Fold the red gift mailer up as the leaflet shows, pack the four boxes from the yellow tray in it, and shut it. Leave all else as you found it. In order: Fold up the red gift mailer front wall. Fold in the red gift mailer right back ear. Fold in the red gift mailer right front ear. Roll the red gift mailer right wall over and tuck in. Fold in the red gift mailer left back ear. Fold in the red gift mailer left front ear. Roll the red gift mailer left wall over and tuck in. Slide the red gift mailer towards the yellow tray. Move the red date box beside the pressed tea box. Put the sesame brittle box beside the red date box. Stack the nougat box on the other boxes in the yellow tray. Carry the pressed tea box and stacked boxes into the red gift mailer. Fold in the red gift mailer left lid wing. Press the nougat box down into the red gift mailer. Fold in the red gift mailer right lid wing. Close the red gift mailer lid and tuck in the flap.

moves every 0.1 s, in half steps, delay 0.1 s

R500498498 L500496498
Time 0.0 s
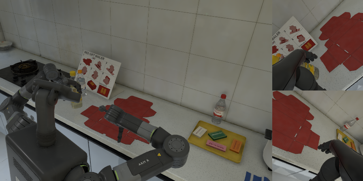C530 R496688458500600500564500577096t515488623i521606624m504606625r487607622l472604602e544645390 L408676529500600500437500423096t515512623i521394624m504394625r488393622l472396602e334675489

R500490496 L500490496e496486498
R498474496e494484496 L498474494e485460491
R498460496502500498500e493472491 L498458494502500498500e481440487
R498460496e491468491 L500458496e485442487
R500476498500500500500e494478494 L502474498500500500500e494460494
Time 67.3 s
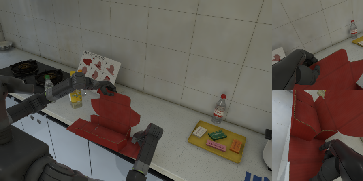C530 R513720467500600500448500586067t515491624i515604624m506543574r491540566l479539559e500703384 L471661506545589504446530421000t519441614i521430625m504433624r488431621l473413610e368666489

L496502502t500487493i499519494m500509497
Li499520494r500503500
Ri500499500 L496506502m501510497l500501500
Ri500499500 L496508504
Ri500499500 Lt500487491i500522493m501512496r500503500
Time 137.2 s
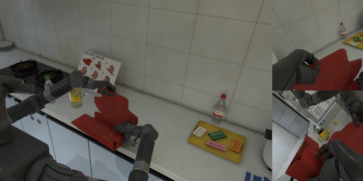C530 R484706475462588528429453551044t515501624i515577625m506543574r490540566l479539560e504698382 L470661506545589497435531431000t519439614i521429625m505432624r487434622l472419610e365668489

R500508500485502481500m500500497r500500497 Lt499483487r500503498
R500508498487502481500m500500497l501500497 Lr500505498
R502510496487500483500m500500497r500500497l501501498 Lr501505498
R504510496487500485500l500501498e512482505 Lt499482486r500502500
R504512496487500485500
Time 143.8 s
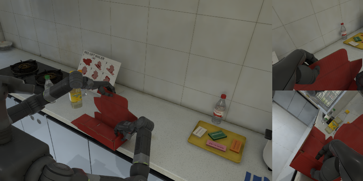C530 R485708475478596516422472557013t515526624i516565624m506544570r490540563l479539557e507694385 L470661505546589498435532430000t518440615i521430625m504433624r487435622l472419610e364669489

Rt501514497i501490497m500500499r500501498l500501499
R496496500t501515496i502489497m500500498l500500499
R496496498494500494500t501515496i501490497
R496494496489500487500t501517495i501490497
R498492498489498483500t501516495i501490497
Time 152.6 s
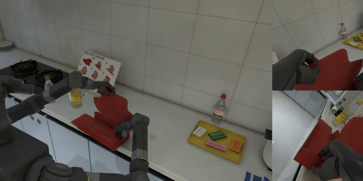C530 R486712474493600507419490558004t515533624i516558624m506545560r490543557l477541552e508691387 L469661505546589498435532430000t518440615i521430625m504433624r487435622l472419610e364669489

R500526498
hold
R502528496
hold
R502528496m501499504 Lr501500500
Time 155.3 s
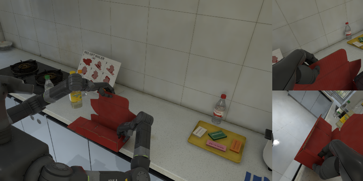C530 R490711472492600503414492551000t515538623i516558624m507545563r490543556l478542551e508689389 L469661502546589502442532425000t518441615i521429625m504433624r487436621l472419610e366669489

Rt500501500i500499500r501500500l500499500 Lt500499499i500501500m500501500r500499501
R502506496t500499500i500501500 L502500498t500501500i500499500m500499500r500497501l500499500
R502504496t500499500i500501500r500499500 Lt500502500i500499500m500499500r500497500l500498500
R502494498t500498500i500501500 L500494498t500502500i500498500m500498500r500496500l500497500
R500476498t500498500i499502500 L498480498t499503501i500498500m500498500r500496500l500497500
R498456498t500489500i499509500m500500502r500500503l501499503 L494458502t498520506i500493500m500491501r500493500l500493499
R496444498t500483501i499515500m500500504r500499504 L486436505t498533508i500488500m500486501r500489500l500489497
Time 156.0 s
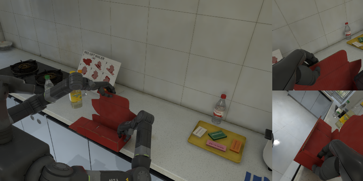C530 R491709472492600502415492551003t515535623i516561625m507545563r490542556l478541551e508688390 L470658502546589502442532425002t518445616i521426626m504430624r487430622l472415610e367668489

R492452501t500480501i500519500m500499505r500499507l501499506 L465440515500502502500t498538507i500485500m500483501r500487500l500487495
R485468511498502498500t500480501i500519501m499498508 L435472533499506508500t499528503m500488500r500490500l500490496
R481480519496502496500t500484500i500515500m499499507r500500504 L412508550499510512500t499516501i500496500m500495500l500496498e427502517
R478484522496502494500t500490500i500508500l500500502 L406526555499514512500t500508500i500501500m500501500e417512514
R478486522496502494500m500500502r500500502l500500502 L408534551501518512500t500504500i500503500m500503500l500502501
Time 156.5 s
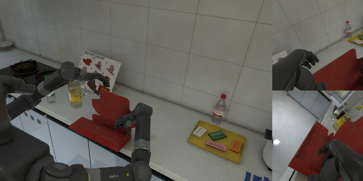C530 R488699475495600500415495552045t515506624i515589625m506544573r490541564l479539558e508683395 L453652511540592499435527429062t515488625i521411626m504412625r487416622l472401605e355663492

R479488518496502496500 L412540546503522512500i500504500m500504500l501503502
R477490516 L417548542505524512500i500504500m500502500l501504502
R475494516498500498500 L421558540507528515500
R475496516 L427568535509530515500l500503501
R475496516500500498500 L438572525509532513500l500502501
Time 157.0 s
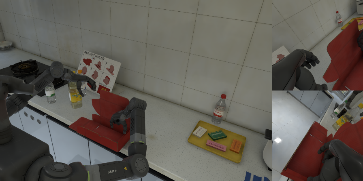C530 R482697480497600498415499553047t515504624i515589625m506543574r490541566l479539559e506681400 L433665521529596496419522445060t515490624i521415626m504415625r487416622l473406607e339668492

R473498514 L449578514511534511500l500503501
R473500512 L458580505514534507500l500502501
R473502512 L464582497516534505500l499502501
R473502512 L469584492518534503500l499501500
R477502508 L477570490516528503500
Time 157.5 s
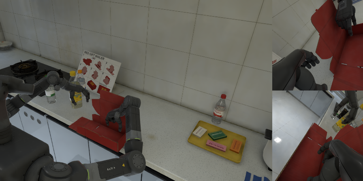C530 R475698484498600498415499553047t515504624i515589625m506543574r490541566l479539559e503681405 L421686524521598500405520475060t515490624i521415626m504415625r487416622l472410609e327677488

R490502503 L488534493
L498506498502504500500l500499500
L502498498
hold
Ll500498499
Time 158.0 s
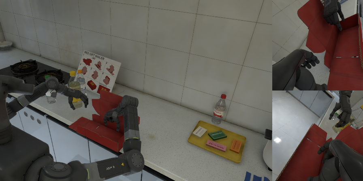C530 R473698485498600498415499553047t515504624i515589625m506543574r490541566l479539559e502681406 L418693524520598503403521485060t515490624i521415626m504415625r487416622l472412610e323681485

Ll499498499
R502498496 L500498496l499499499
Ll499499499
Ll500498499
L500498498
Ll500498499
Ll499497499
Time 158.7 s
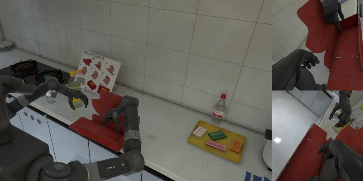C530 R474698485498600498415499553047t515504624i515589625m506543574r490541566l479539559e502681406 L418693523520598503403521485060t515490624i521415626m504415625r487416622l473416611e323682485

Lt500502500i500498500m500504499
Lt500508501i498491501m500518491r500512497l500502500
Lt500516500i496484500m501537471r501533482l503526495
Lt500518499i495483498m502533459r503542458l506544474
Lt500513498i496489497m502519462r503529454l505537453
Lr502510466l502514456
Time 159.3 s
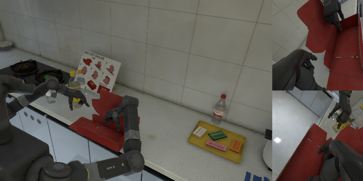C530 R474698485498600498415499553047t515504624i515589625m506543574r490541566l479539559e502681406 L418693523520598503403521485069t515510624i516396624m506455583r490459582l479462584e323682485

Lm500501492l499500477
Lm500501497l500499495
Lr500500498l500500498
Rt500499500i501502500m500500503r500499501
Rt500494501i502508501m499501519r500496510l501499504
Rt500488500i504512500m498520540r498509538l501499523
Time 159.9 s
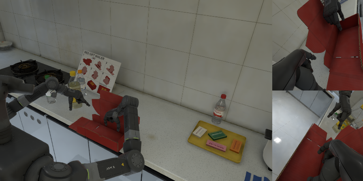C530 R474698485498600498415499553050t515502625i516593626m506542580r491539569l479539560e502681406 L418693523520598503403521485071t515512623i515395624m506457575r490460567l478461560e323682485

Rt500486498i505510499m498554545r496544554l497520545
Rt500490498i504508498m499554529r496562542l491554541
Rr499554516l492563518
Rm500518500r501528500l497540498
Rr501512498l501517494
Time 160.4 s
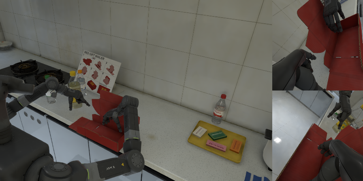C530 R474698485498600498415499553096t515488623i521605624m504601625r487602623l472598606e502681406 L418693523520598503403521485071t515512623i515395624m506457574r490460567l478461560e323682485

Rl500507496
Rt500502500i500494501m500497500r500499499l500497502 Lt500498501i500502501
R502508498502502500500t500507501i500488501m500490500r500492500 Lt500493501i500507501
R504522500504502498500t500512501i500486501m500487500r500488500 Lt500488501i500512501
R504532500506502498500t500514501i500494500m500488500r500488500l500494503 Lt500487501i500512501
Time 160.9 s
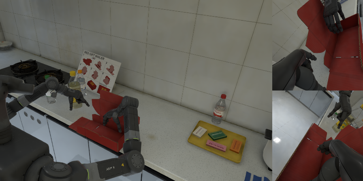C530 R474700485498600499416499554089t515493624i521596625m504598625r488601622l472597606e502682406 L418693523520598503403521485065t515508624i515401625m506457574r490460567l478461560e323681485

R504534500t500507500i500496500m500495500r500496500 Li500513500
R504540498t500502500m500499500r500496500 Li500505500
R504546496t500502500m500499500 Lt500497498i500504500
R504552494 Lt500501500i500503500l500500499
R504550494 Lt500487500i501518499m500500498r500499498l501499498
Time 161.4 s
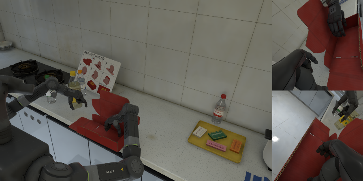C530 R475712485499600501416498554071t515503624i521590625m504590625r488590622l472592608e501688402 L418693523520598503403521485044t515495625i515415625m506457574r490460567l478461560e323682485

R504540496 Lt500497500i500501500m500499500r500500499l500500499
R502528496
R500522498 Lt500501499i499493500m500500501r500500501l500500501
R500520498 Lt500500499i500497500
R500514496 Li500499500
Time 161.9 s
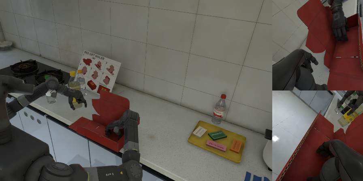C530 R476720485499600501416498554071t515503624i521590625m504590625r488590622l472592608e500691400 L418693523520598503403521485039t515490624i515417625m506456574r490460566l479461560e323681485

Lt500501500
R502514496
hold
Rt500502500
Rt500503501
Rm500499501
L502496498
hold
Rt499503500
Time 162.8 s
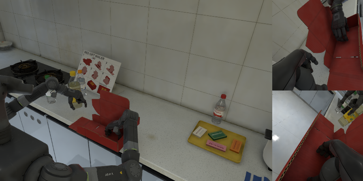C530 R476720485500600501416499554071t515503625i521590625m504590625r488590622l472592608e500691400 L418693523520598503403521485040t515491624i515416625m506456574r490460566l479461560e324682485

hold
Rt499504500
L507514509500502500500
L516546531500510500500
L529568542500512500500
Rt499504500 L541566537500508500500
Rt499505500 L551552522
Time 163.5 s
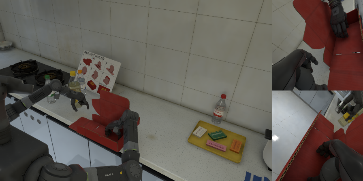C530 R476720485499600501416499554071t515503624i521590625m504590625r488590622l472592608e500691400 L422702529521598502403521490040t515491624i515416625m506456574r490460566l479461560e329684486

L558538502
L550526482
Rm499498501 L521512461e494510494
L492504449502494500500e461510491
Rt498505501 L480500444500484500500
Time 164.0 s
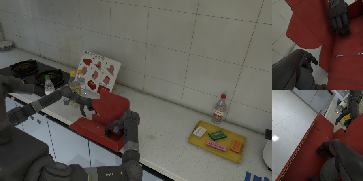C530 R476720485499600502416498554071t515504624i521590625m504590625r488590622l472592608e500691400 L432712527520598502402520491040t515491624i515416625m506456574r490460566l479461560e335688485

L485498439500476500500
L493498437500474500500
Rm500498500 L507498436500474500500
Rt499506500 L523500436500472500500
L536500443500470500500i501501500
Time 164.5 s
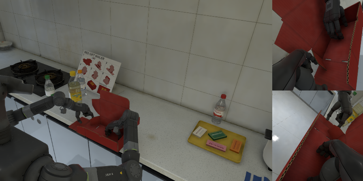C530 R476719485499600502416499554071t515504625i521590625m504590626r488590622l472592608e500691400 L430712513520598506406521472040t515491624i515415625m506456574r490460566l479461560e327691481

L548498453498468500500
L557498466500464500500i501501500
L562498477500464500500
L559496488500468500500
Rt499507500m500497500 L548498500500474500500
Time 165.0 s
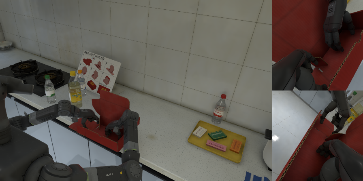C530 R476720485499600501416499554071t515504624i521590625m504590625r488590622l472592608e500691400 L442712502517598511419521445039t515491624i515417625m506456574r490460566l479461560e341698479

L538498507500480502500i500499500
L531498512502484502500i500498500
L518498505502488500500
L489500485
L464498475500502500500i499498500
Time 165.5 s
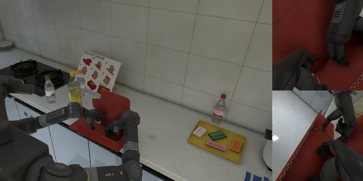C530 R476720485499600501416499554070t515504624i521590625m504590625r488590622l472592608e500691400 L451712503515598515431521431040t515491624i515416625m506456574r490460566l479461560e353700477

L451496484498512502500
Rt499506501m500496500 L450494500498520504500
L455494513496526504500i500499500
L467494516496524504500i501500500
L483494509498514502500
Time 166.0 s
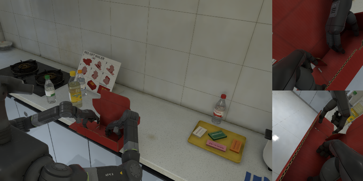C530 R476720485500600501416499554069t515505625i521590625m504588625r488590622l472592608e500691400 L441711501514598511422518440040t515491624i515415625m506456574r490460566l479461560e342699479

Rm500499500
Rt499506500
Rm501500501
hold
Rm501501501 Li499500500
Rt498505500 L500500500
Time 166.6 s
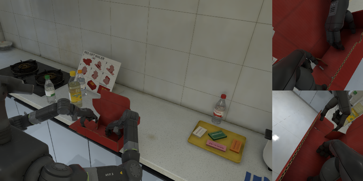C530 R476720485500600501416499554069t515505625i521590625m504588625r488590622l472592608e500691400 L439710502514598510418517445040t515491624i515416625m506456574r490460566l479461560e339697479

hold
Rm500502500
hold
Li501500500
Rt498504500 L498496500t500497500i501502500
Rm500502501 L488464499500502500500t500495500i501505500
Rm500503501 L474426498502506500500t500495500i500505500
L444424492506516500500t500496500i500505500
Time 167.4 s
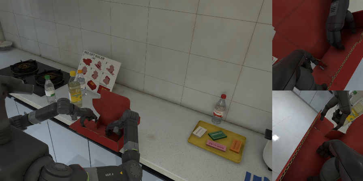C530 R476720485500600501416499555069t515505624i521590625m504588625r488590622l472592608e500691400 L437706502515598510418517446035t515488624i515419625m506456574r490460566l479461560e338694481

L415452482506524500500t500496500
Rt498503500 L408480467508532499500t500498500i500504500e389476488
L419498456508536497500t501488499i501513498m500500498r500500498l500500498
L433512451508536497500t500499500i500502500m500500499r499500500l501500500
Rm499504501 L445522452510536497500i500496500m500500501
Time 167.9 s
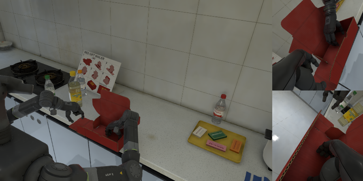C530 R476720485500600501416499555069t515505624i521590625m504588625r488590622l472592608e500691400 L419697496518598513408521466025t515482624i516427625m506456574r490460566l479461559e318689480

Rt498503501 L463532463510538497500i499493501m500500501r500500501l500500501
Rm500505501 L478540478510538497500
L489556491510532497500
L496570496512526497500
L506564504510516497500
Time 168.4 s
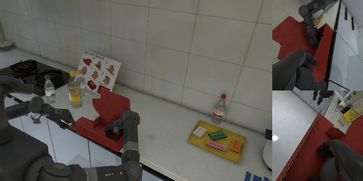C530 R476719485500600501416499555069t515505625i521590625m504589626r488590622l472592608e500691400 L410707488526595516403526499028t515483624i515423626m506457574r490460566l479461560e301687471

Rm500505500 L515550515508506497500
L522530528504498498500
Rt498502500 L526516534502494498500
Rt500502500i500498500m500499500 L527504536498486496500
Rt500507500i500495500m500497500 L530498534496478496500
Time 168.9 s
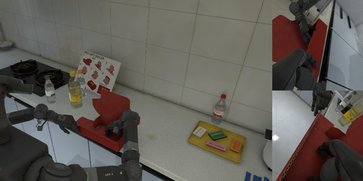C530 R476719485500600501416499555071t515505625i521590625m504591625r488590622l472592608e500691400 L414718493529594520404528506028t515483624i515423626m506457574r490460566l479461560e303692469

Rt501513500i500492501m500495500 L532490526492470497500
Rm500495500 L535486515486466497500
Rt501510500i500498500m500496500 L536484505484466499500
Rt500507500i500499500 L536484499486466503500i500498500
Rt500505500i500501500m500501500 L536484497485464507500
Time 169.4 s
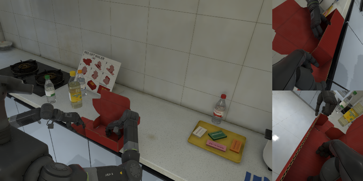C530 R476719485500600501416499554065t515506625i521585626m504586625r488590622l472592608e500691400 L423716499526595518408529476027t515483624i515425626m506457574r490460566l479461560e317701471

Rt500503500m500502500 L535484493485464509500
Rt500502500i500502500 L533486490487466509500i499498499
Rt500501500 L533486486487466509500
Ri500503500 L536486481487464509500i500498500
Rt500501500 L538486475489464509500
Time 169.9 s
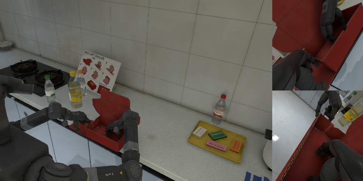C530 R476719485499600501416499554066t515506624i521585626m504588625r488590622l472592608e500691400 L430713497515598512417519447028t515483624i515423625m506457574r490460566l479461560e332704473

Rm500501500 L538488471491466509500
Rt500500501 L537490467491466509500
L526492476494478506500
L511496489
Rt500499499i500502499
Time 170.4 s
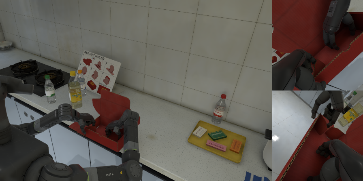C530 R476719485500600501416499554068t515505625i521588626m504589625r488590622l472592608e500691401 L439710490506600506436509424029t515483624i515422625m506457574r490460566l479461560e353705473

Rt500499499
Ri500502500 Li500501500
Lt500498500i500502500
Rm500501501 L500498494500498500500t500492500i500508500
Ri500499500 L501498490t500488500i500512500
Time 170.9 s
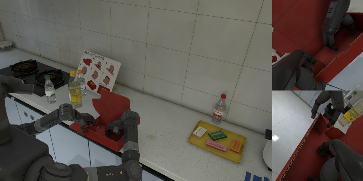C530 R476720485499600501416499554070t515504624i521590625m504589625r488590622l472592608e500691400 L439710490506600506436509423025t515481624i515424625m506457574r490460566l479461560e353705473

Rt499500501 L503500488t500489500i501512500
Rm500502501 L503500490t500499500i501504500
L503498490500498502500t501488496i502513496m500500498r500500498l500500498
L505498490t502484495i503518494m500500497r500500497l501500497
Rt499499500 L505498492i502516495m500500497r500500497
